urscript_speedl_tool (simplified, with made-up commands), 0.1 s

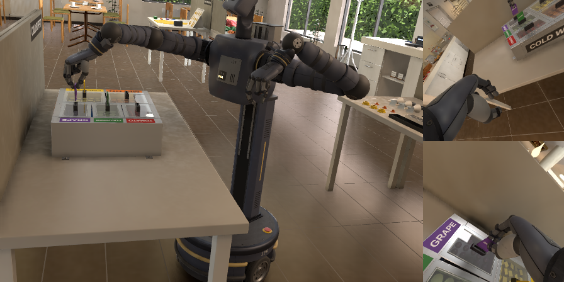R -445 375 1484, -9 100 -2, -96 -9 -25, 0, tips 15 39 124, 23 54 125, 6 53 125, -10 43 56, -22 41 51. L 190 355 1429, -1 100 0, 87 0 49, 24, tips 15 -27 124, 23 -67 126, 7 -66 126, -10 -40 66, -21 -39 59. Base. Camera 576, 3 34 94, 100 -9 0

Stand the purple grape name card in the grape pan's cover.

right: speedl(in_tool([-0.003, 0.000, 0.035, -0.13, -0.23, -0.11]), a=5)
right: rq_move(255)
right: set_thumb([0.000, 0.000, 0.000])
right: set_index([0.000, 0.000, 0.000])
right: set_middle([0.000, 0.000, 0.000])
right: set_ring([0.000, 0.000, 0.000])
right: set_little([0.000, 0.000, 0.000])
left: speedl(in_tool([0.000, 0.000, 0.000, 0.00, 0.00, 0.00]), a=5)
left: rq_move(191)
left: set_thumb([0.000, 0.000, 0.000])
left: set_index([0.000, 0.000, 0.000])
left: set_middle([0.000, 0.000, 0.000])
left: set_ring([0.000, 0.000, 0.000])
left: set_little([0.000, 0.000, 0.000])
set_base([0.000, 0.000, 0.00])
